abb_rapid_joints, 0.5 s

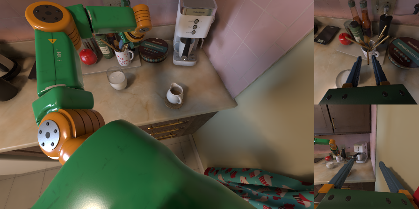R joints -4 45 66 114 -60 87 -23, 325 -274 326, 72 69 -7, 68 -72 -13, 80. L joints 119 55 -125 91 -118 91 100, 430 429 183, 20 68 -70, 93 -35 -8, 30. Torso joints 871. Camera 106 35 511, 39 26 -88, 56 -83 0
T_ROB_R: MoveAbsJ [-3.8,45.2,65.9,114.3,-59.9,87.4,-23.0], vmax, fine, tool0;
T_ROB_R: g_MoveTo 80.0;
T_ROB_L: MoveAbsJ [119.0,55.5,-125.4,91.1,-118.0,91.4,100.1], vmax, fine, tool0;
T_ROB_L: g_MoveTo 30.4;
Set_torso [871.1];

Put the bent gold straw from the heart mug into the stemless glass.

T_ROB_R: MoveAbsJ [-3.7,45.2,65.9,114.4,-59.8,87.4,-22.9], vmax, fine, tool0;
T_ROB_L: MoveAbsJ [108.6,57.0,-124.4,79.5,-123.8,78.9,96.4], vmax, fine, tool0;
T_ROB_L: g_MoveTo 24.4;
